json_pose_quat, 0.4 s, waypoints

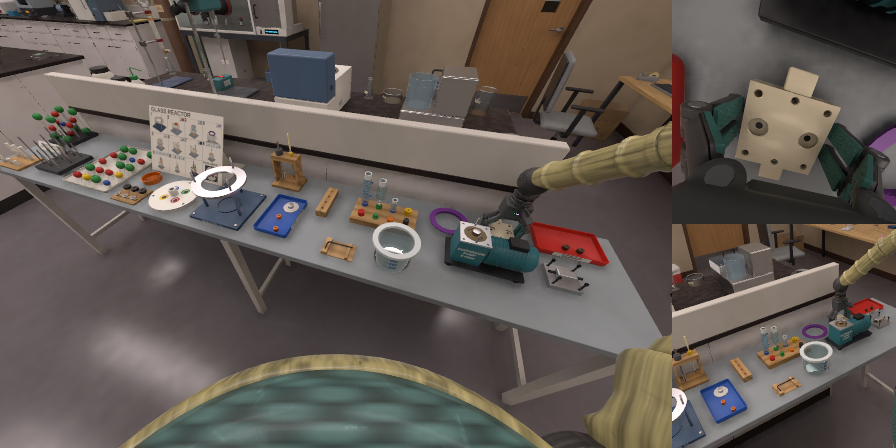R 747 -615 15, -1 -1 -100, 33 94 -1, 103. Base. Head 0 46. Camera 131 -1 693, 70 0 -72, 0 -100 0
{"arm": {"position": [0.747, -0.615, 0.015], "rotation": [0.002, -0.166, -0.986, 0.003], "gripper": 0.103}, "base": [0.000, 0.000, 0.000], "head": [0.001, 0.801]}

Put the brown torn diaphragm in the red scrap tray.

{"arm": {"position": [0.747, -0.613, 0.085], "rotation": [0.001, -0.166, -0.986, 0.002], "gripper": 0.061}}
